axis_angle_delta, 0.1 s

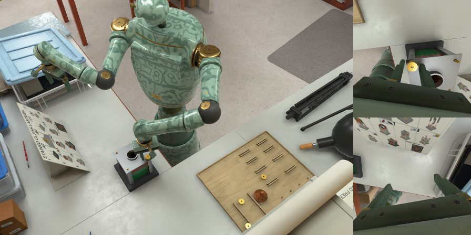R 408 -398 1122, 0 0 -100, 0 -100 0, 110. L 466 148 956, 0 0 -100, 70 -72 0, 38. Base. Camera 1028 661 2142, -54 -33 -77, -50 87 -2

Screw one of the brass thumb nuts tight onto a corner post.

right position: 0.0 0.0 0.0
left position: 0.0 0.0 0.0; rotation: 0.00 0.00 -1.00 4.2
base: 0.0 0.0 0.0
